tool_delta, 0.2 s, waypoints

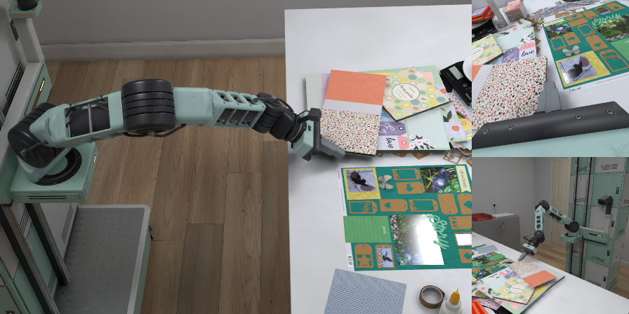R 185 1190 1164, 82 57 -7, -9 0 -100, 0. Camera 1220, -4 71 70, 100 6 0

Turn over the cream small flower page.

R522492486500500500500
